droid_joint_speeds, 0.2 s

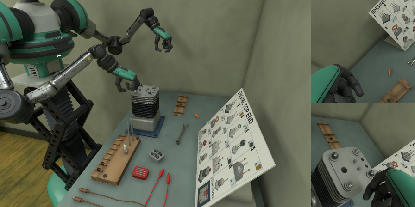R joints 35 29 -48 119 30 -82 28, 424 -14 229, 1 1 -100, 85 52 1, 8, tips 18 30 107, 18 64 108, 7 43 74, -10 41 66, -21 39 59. L joints 31 42 -5 110 47 -93 9, 502 304 335, 0 0 -100, -98 18 0, 10, tips 18 -29 106, 17 -64 108, 6 -43 74, -10 -40 66, -22 -39 59. Torso joints 388. Base. Camera 747 -676 582, -25 83 -49, 96 28 -1

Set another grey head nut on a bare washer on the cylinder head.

[-0.54, 0.71, 0.26, 0.37, 0.18, 0.46, -0.16, 0.91, 0.000, 0.000, 0.000, 0.000, 0.000, 0.000, 0.000, 0.000, 0.000, 0.000, 0.000, 0.000, 0.000, 0.000, 0.000, -0.01, 0.00, 0.01, 0.01, 0.00, 0.00, 0.00, 0.90, 0.000, 0.000, 0.000, 0.000, 0.000, 0.000, 0.000, 0.000, 0.000, 0.000, 0.000, 0.000, 0.000, 0.000, 0.000, 0.000, 0.000, 0.000, 0.00]
